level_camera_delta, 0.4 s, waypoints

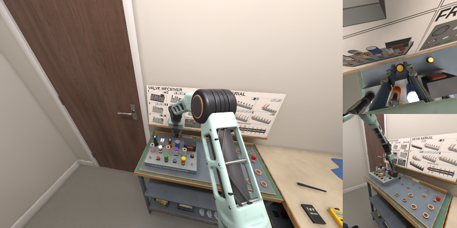R 41 603 643, 6 95 31, 98 0 -19, 26. Base. Camera 714, 0 55 84, 100 0 0

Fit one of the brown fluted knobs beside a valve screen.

R478434447500500500490 B500500500
